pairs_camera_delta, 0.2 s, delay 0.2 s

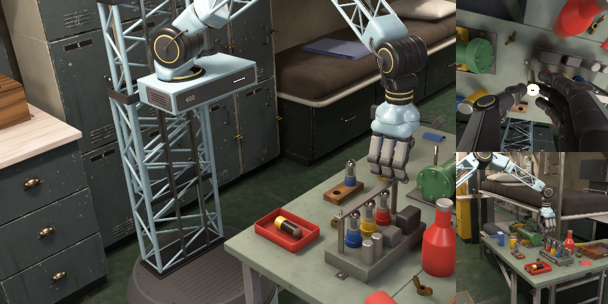R 401 40 1303, 10 89 45, -63 40 -66, 21, tips 0 -21 175, 30 20 177, 0 23 178, -30 19 177. Camera 826, -9 -89 -45

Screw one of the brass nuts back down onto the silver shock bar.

position x=-1 y=+1 z=+0 rotation rx=+4.3 ry=+39.1 rz=+19.9 grip=-15 thumb thumb_x=+0 thumb_y=+6 thumb_z=-1 index index_x=+0 index_y=+0 index_z=-1 middle middle_x=+0 middle_y=-6 middle_z=-1 ring ring_x=+0 ring_y=+0 ring_z=+0
